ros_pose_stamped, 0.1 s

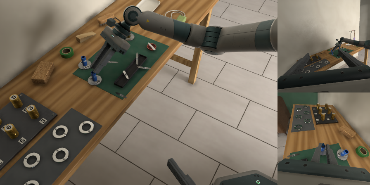R 648 -603 65, 68 30 -67, 40 -91 1, 20. L 581 -5 321, 31 -95 -7, -95 -31 -3, 128. Camera 619 172 805, -12 -63 -77, -98 21 -1
right_pose: {position: {x: 0.6476, y: -0.6031, z: 0.0655}, orientation: {x: -0.894, y: -0.190, z: -0.397, w: 0.081}}
right_gripper: {position: 0.0201}
left_pose: {position: {x: 0.5808, y: -0.0051, z: 0.3213}, orientation: {x: 0.587, y: -0.437, z: 0.558, w: 0.391}}
left_gripper: {position: 0.1280}

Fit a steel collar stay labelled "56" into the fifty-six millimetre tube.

right_pose: {position: {x: 0.6476, y: -0.6032, z: 0.0655}, orientation: {x: -0.894, y: -0.190, z: -0.398, w: 0.080}}
left_pose: {position: {x: 0.5807, y: -0.0051, z: 0.3214}, orientation: {x: 0.586, y: -0.437, z: 0.559, w: 0.391}}
